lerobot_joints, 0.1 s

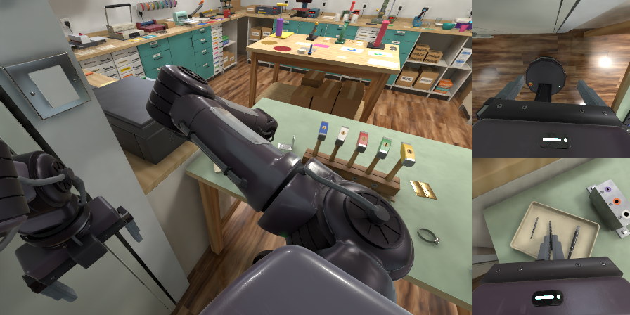R joints 104 4 122 104 56 -31 0, 467 -536 821, 58 -16 -80, -27 -96 0, 4. L joints 153 -2 -127 112 -29 46 -152, 373 -41 1000, 0 0 -100, 0 -100 0, 110. Torso joints 660. Camera 105 -69 1378, 44 -59 -67, -80 -60 0
{"right_j1.pos": 104.1, "right_j2.pos": 4.1, "right_j3.pos": 121.6, "right_j4.pos": 103.7, "right_j5.pos": 55.6, "right_j6.pos": -30.6, "right_j7.pos": -0.4, "right_grip.pos": 4, "left_j1.pos": 152.9, "left_j2.pos": -2.0, "left_j3.pos": -127.5, "left_j4.pos": 111.6, "left_j5.pos": -29.5, "left_j6.pos": 45.6, "left_j7.pos": -152.3, "left_grip.pos": 100, "t1.pos": 660.3}

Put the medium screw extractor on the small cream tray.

{"right_j1.pos": 104.2, "right_j2.pos": 4.1, "right_j3.pos": 121.6, "right_j4.pos": 103.9, "right_j5.pos": 55.5, "right_j6.pos": -31.1, "right_j7.pos": -0.6, "right_grip.pos": 19, "left_j1.pos": 152.9, "left_j2.pos": -2.0, "left_j3.pos": -127.5, "left_j4.pos": 111.6, "left_j5.pos": -29.5, "left_j6.pos": 45.6, "left_j7.pos": -152.3, "left_grip.pos": 100, "t1.pos": 660.4}
